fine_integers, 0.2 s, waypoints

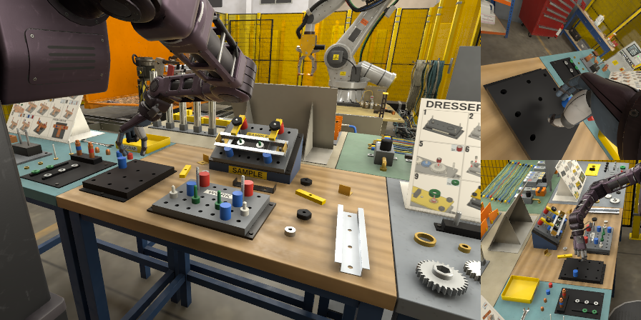R 385 157 93, -1 -1 -100, -35 94 0, 37, tips 13 15 105, 20 64 105, 6 64 106, -8 34 55, -18 33 50. Base. Camera -230 -433 366, 87 36 -34, 39 -92 2
38512,15698,9271,5543,-30799,67,3670,1269,1453,10455,1977,6351,10510,554,6415,10550,-849,3388,5530,-1839,3333,4958,0,0,0

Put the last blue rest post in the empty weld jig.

40947,23382,6920,5284,-30962,30,3679,1268,1420,10455,2066,6410,10506,550,6464,10541,-851,3389,5533,-1805,3339,4909,84,49,1
